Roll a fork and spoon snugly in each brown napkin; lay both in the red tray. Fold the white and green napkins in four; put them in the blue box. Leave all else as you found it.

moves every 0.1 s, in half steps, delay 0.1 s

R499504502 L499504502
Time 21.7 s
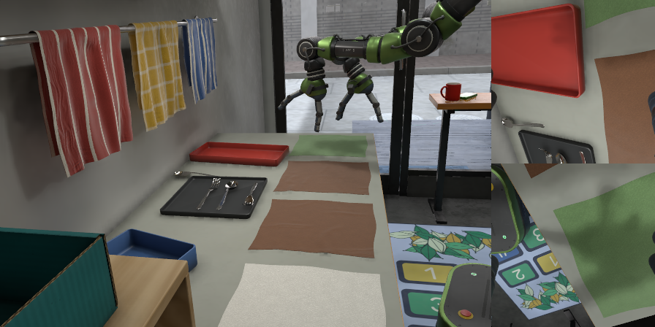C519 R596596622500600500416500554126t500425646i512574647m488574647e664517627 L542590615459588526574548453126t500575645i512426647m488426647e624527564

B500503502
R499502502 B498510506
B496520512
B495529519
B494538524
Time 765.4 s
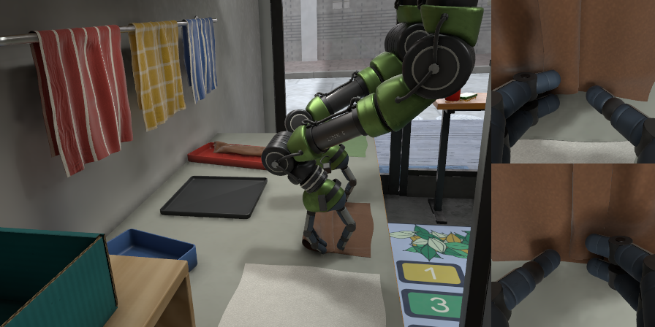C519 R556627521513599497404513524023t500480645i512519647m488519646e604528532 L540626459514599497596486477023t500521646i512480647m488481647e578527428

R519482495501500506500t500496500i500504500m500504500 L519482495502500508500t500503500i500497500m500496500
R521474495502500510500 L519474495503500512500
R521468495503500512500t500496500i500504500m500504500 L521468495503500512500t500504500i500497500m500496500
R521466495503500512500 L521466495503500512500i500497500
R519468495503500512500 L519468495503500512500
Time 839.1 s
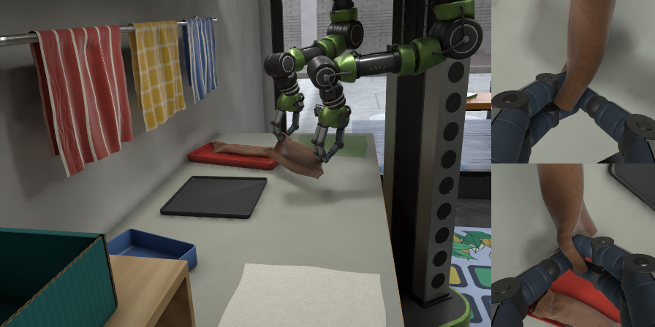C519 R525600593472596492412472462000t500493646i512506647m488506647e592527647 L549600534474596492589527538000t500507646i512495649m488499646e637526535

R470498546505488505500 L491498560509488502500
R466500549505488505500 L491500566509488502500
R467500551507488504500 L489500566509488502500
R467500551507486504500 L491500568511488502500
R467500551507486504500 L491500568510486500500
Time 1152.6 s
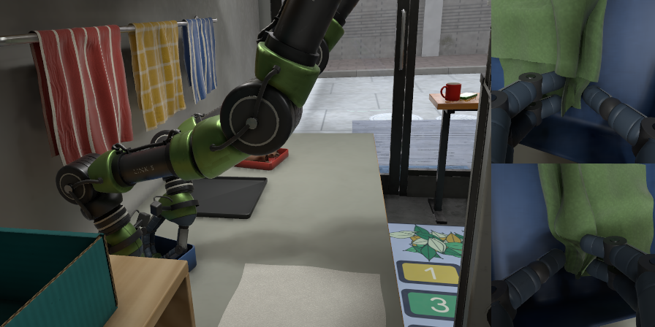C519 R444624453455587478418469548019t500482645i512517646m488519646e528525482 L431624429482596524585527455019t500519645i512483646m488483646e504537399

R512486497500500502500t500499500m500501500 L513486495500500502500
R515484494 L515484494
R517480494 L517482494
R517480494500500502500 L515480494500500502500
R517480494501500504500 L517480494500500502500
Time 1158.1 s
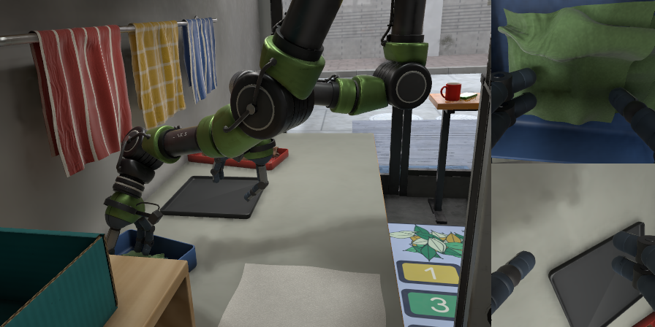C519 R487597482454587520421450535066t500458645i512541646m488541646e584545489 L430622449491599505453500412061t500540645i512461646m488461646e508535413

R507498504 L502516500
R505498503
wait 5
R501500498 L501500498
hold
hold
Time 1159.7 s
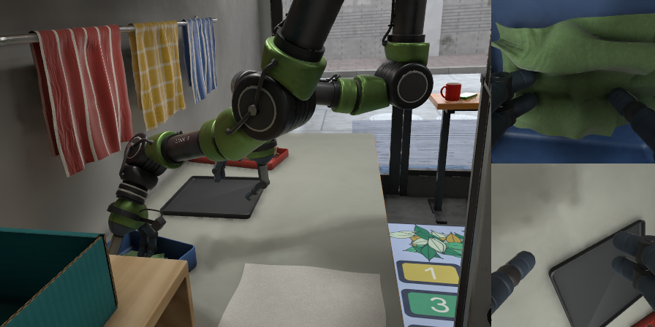C519 R488597482454587520421450535066t500458645i512541646m488541646e585545489 L432624448491599505453500412061t500540645i512461646m488461646e510536412

L528498487
L529500485
L528498487
L520498489
hold
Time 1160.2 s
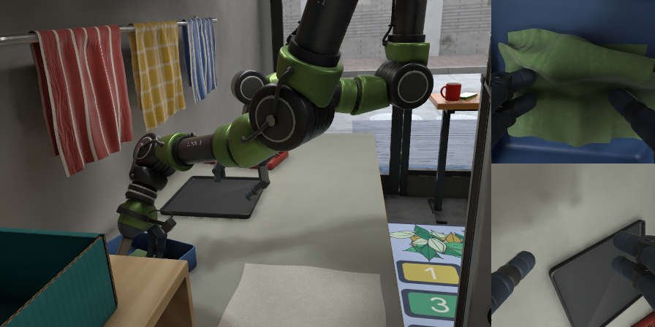C519 R488597482454587520421450535066t500458645i512541646m488541646e585545489 L438624445491599505453500412061t500540645i512461646m488461646e516539408

hold
hold
hold
L504494499
L508488498
L509484496
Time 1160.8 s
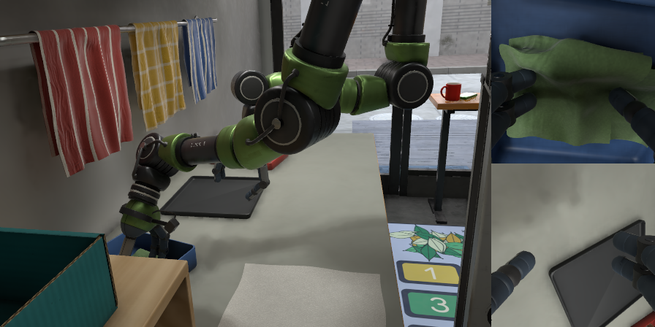C519 R488597482454587520421450535066t500458645i512541646m488541646e585545489 L439624444491599505453500412061t500540645i512461646m488461646e517540407

L511484495
L515488492
L518494490
L520496489
L522498489
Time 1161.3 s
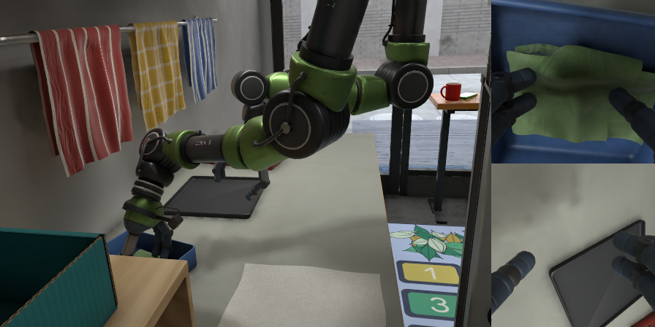C519 R488597482454587520421450535066t500458645i512541646m488541646e585545489 L441621443491599505452500412061t500540645i512461646m488461646e520541405

L517504492
L511510495
L505516497
L503518497
L504518499
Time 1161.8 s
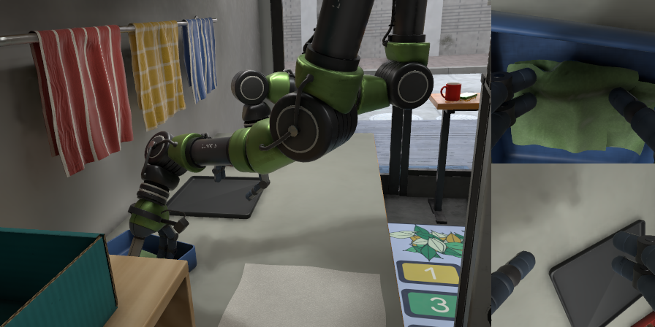C519 R488597482454587520421450535066t500458645i512541646m488541646e585545489 L444623441491599505452500412061t500540645i512461646m488461646e522542403

L504516499
L502510500
L502506500
hold
hold
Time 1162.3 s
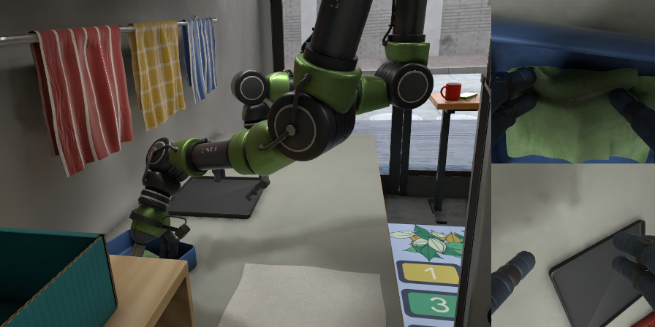C519 R488597482454587520421450535066t500458645i512541646m488541646e585545489 L444626441491599505452500412061t500540645i512461646m488461646e522542404

Lt500501500
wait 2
L500486500t500501500i500498500m500499500
L500474500t500502500
L498464500
L498462500t500501500m500499500
L498460500
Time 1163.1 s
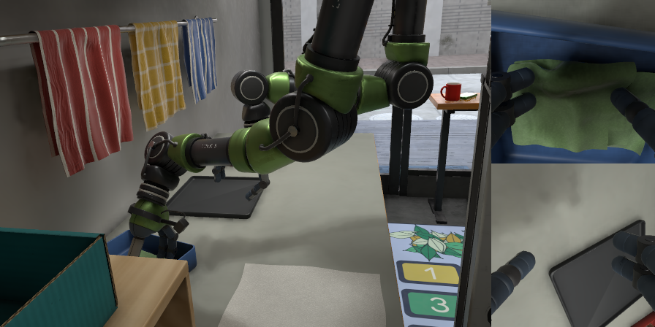C519 R488597482454587520421450535066t500458645i512541646m488541646e585545489 L444622441491599505452500412064t500542645i512460646m488461646e522542403

L499460502m500499500
L499460502
L499464502
L498474500
hold
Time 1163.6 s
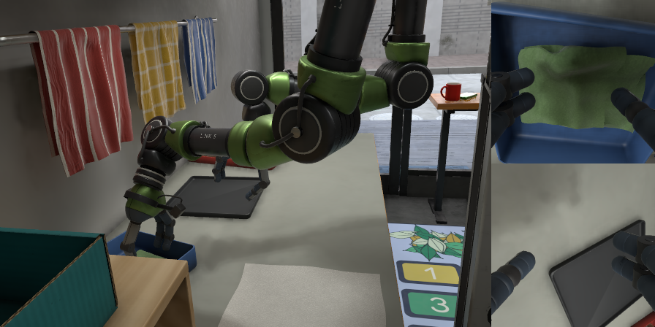C519 R488597482454587520421450535066t500458645i512541646m488541646e585545489 L443614442491599505452500412065t500542645i512460646m488460646e523542402

hold
hold
hold
R500502500 L505496495504486501500
R496504501500500498500 L510492489508470500500
R494506501499500496500 L513492487513458501500
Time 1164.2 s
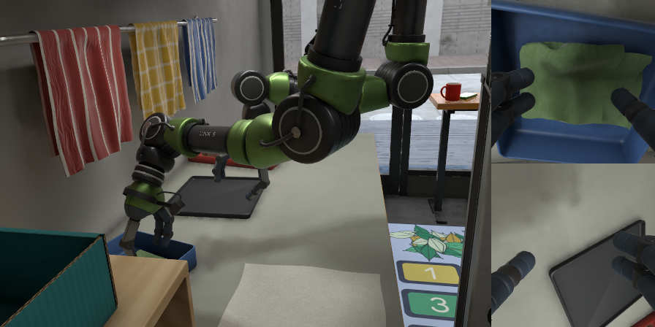C519 R488597482454587520421450535066t500458645i512541646m488541646e585545489 L443613442491599505454500411065t500542645i512460646m488460646e523542402

R492506502 L513490487513454501500
R492508502499500496500 L513492485513454501500
R494508501499500496500 L513492485513454501500
R494508501497502497500 L515492484513454501500
R493508504497502497500 L515492486513454501500
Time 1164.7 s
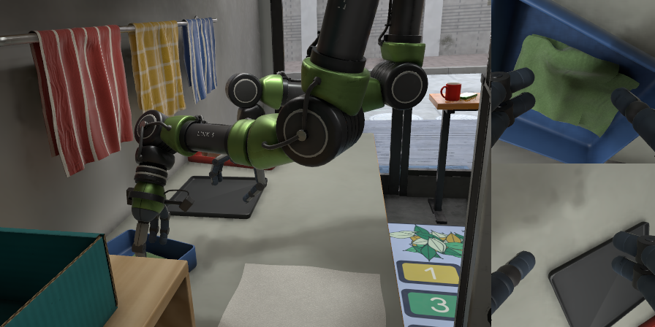C519 R486599483457588519419453535066t500458645i512541646m488541646e582545488 L445611439487598511487510401065t500542645i512460646m488460646e525543400

R493506504499500496500 L515490486512454499500
R493506504499500496500 L515492486512454499500
R494508501499500496500 L513490485512454499500
R492508502 L513492485513454501500
R492506502497500497500 L515492484513454501500
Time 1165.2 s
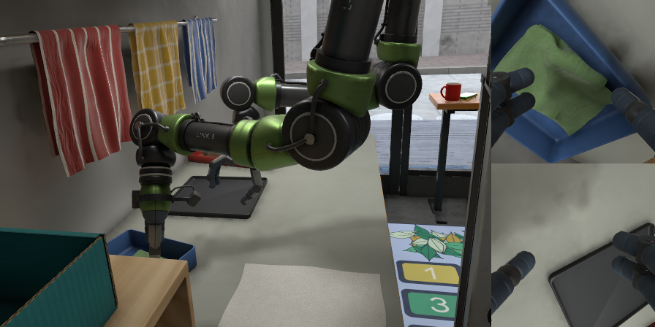C519 R484601484459590518418455536066t500458645i512541646m488541646e579545488 L448610436482597515520518404065t500542645i512460646m488460646e526543398

R492506502 L515492486513454501500
R494508501499500496500 L515492486513454501500
R494508501499500496500 L513490487513454501500
R493508504499500496500 L515492484513454501500
R493506504497500497500 L513490487513454501500
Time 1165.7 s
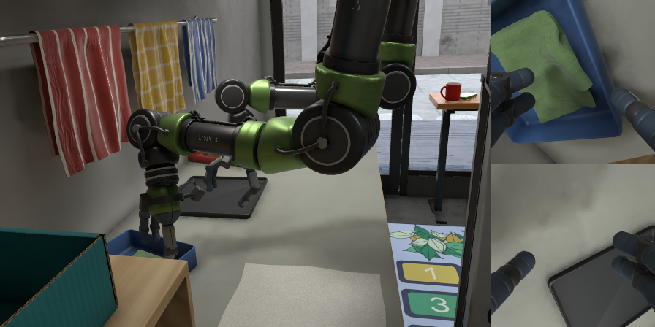C519 R482603484462591517417458537066t500458645i512541646m488541646e576545488 L450608433476596517550527418065t500542645i512460646m488460646e529544395

R492506502 L515492486512454499500
R494508501499500496500 L515492486512454499500
R492508502499500496500 L515492486513454501500
R493508504 L513490487513454501500
R493506504497500497500 L513492487515454501500
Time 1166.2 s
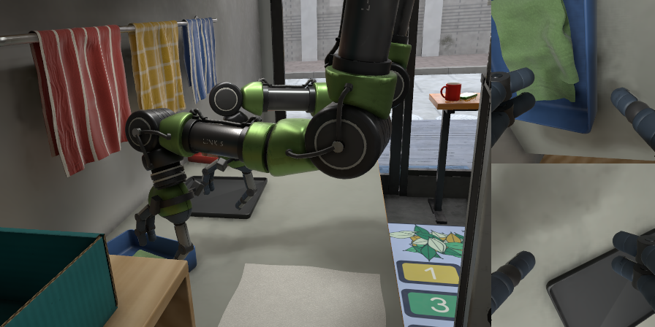C519 R481604484464592516416461537066t500458645i512541646m488541646e572544488 L453607430470594516574534441065t500542645i512460646m488460646e533545392

R495506503 L513492487513458501500
R496504501 L510494491508470500500
R498502500 L507496494504484501500
hold
hold
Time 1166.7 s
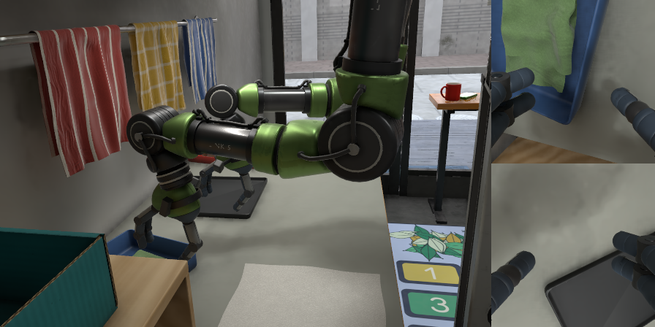C519 R479606485465593515415462538066t500458645i512541646m488541646e570544488 L454606428466593515585537462065t500542645i512460646m488460646e537545390

hold
hold
B493501503
B481502507
B469503512
B458505517
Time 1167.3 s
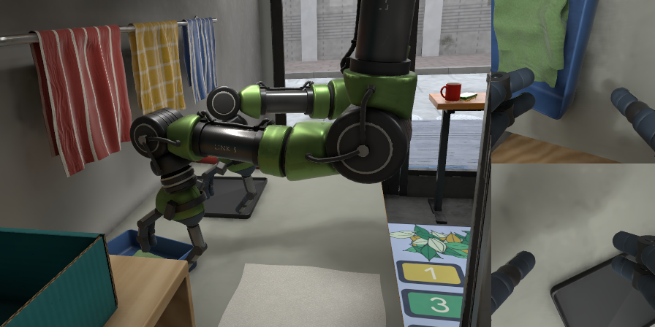C519 R482606482466593514415463537066t500458645i512541646m488541646e573544486 L458606424466593514585537463065t500542645i512460646m488460646e541545388

B448506521
B441506523
B439506524
B439506524
B441506523
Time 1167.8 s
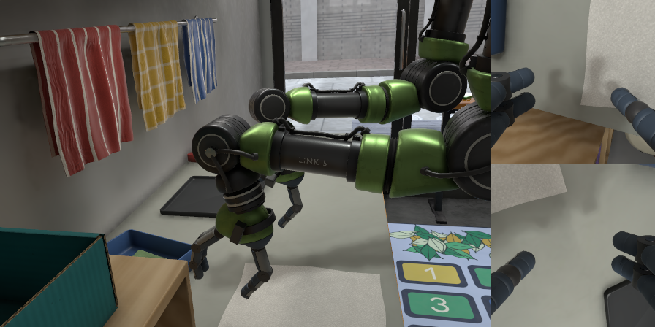C519 R506605457464593512412462529066t500458645i512541646m488541646e594544471 L487605398464593512588538471065t500542645i512460646m488460646e570545371

B446506522
B454505519
B464504514
B476503509
B490501504
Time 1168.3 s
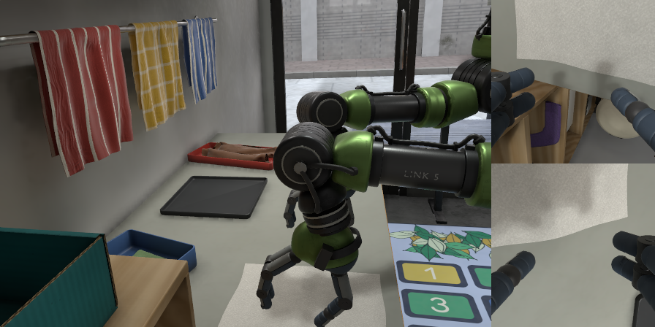C519 R527605440463592509410462523066t500458645i512541646m488541646e614544459 L512605379463592509590538477065t500542645i512460646m488460646e598545357

R495504503500500498500
hold
hold
hold
hold
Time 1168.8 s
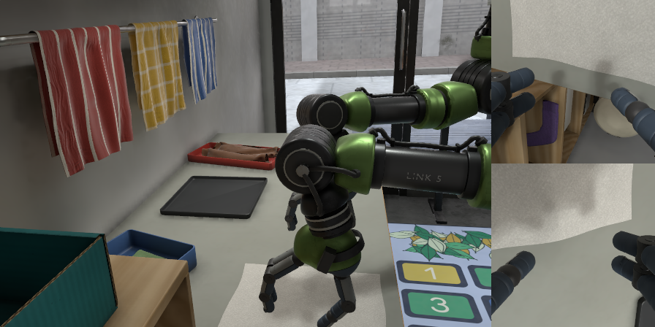C519 R527606440464593509410463523066t500458645i512541646m488541646e616544458 L512606379464593509590537477065t500542645i512460646m488460646e600545356

hold
hold
hold
hold
hold
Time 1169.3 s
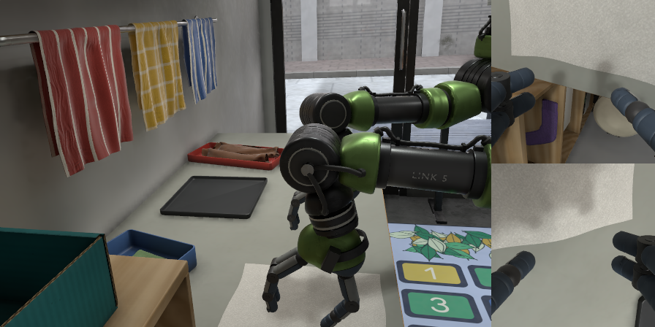C519 R528606439464593509410463523066t500458645i512541646m488541646e616544457 L513606379463593509590538477065t500542645i512460646m488460646e601545356

hold
hold
R500514502498500492500 L499514502498500492500
R499532504496502484500 L493532506496502484500
R496544507495504479500 L490546509495502479500
